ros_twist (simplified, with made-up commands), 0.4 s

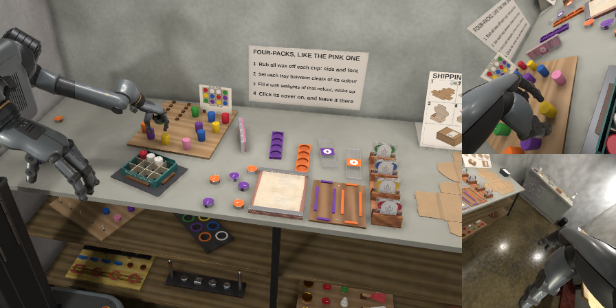R 494 -340 1377, 0 0 -100, 100 0 0, 96, tips 17 -13 122, 29 106 123, 6 107 125, -18 107 121. L 309 570 899, -1 0 -100, -80 -61 1, 26, tips 17 -17 124, 26 -76 125, 6 -44 74, -13 -40 66. Base. Camera 935 -901 1883, -17 79 -58, 98 19 -3

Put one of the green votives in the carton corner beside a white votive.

right_twist: {linear: {x: 0.000, y: 0.000, z: 0.000}, angular: {x: 0.00, y: 0.00, z: 0.00}}
right_gripper: {position: 0.096}
right_thumb: {thumb_x: 0.000, thumb_y: 0.000, thumb_z: 0.000}
right_index: {index_x: 0.000, index_y: 0.000, index_z: 0.000}
right_middle: {middle_x: 0.000, middle_y: 0.000, middle_z: 0.000}
right_ring: {ring_x: 0.000, ring_y: 0.000, ring_z: 0.000}
left_twist: {linear: {x: -0.078, y: 0.226, z: 0.003}, angular: {x: 0.00, y: -0.01, z: 0.32}}
left_gripper: {position: 0.027}
left_thumb: {thumb_x: 0.000, thumb_y: 0.000, thumb_z: 0.000}
left_index: {index_x: 0.000, index_y: 0.000, index_z: 0.000}
left_middle: {middle_x: 0.000, middle_y: 0.000, middle_z: 0.000}
left_ring: {ring_x: 0.000, ring_y: 0.000, ring_z: 0.000}
cmd_vel: {linear: {x: 0.000, y: 0.000}, angular: {z: 0.000}}
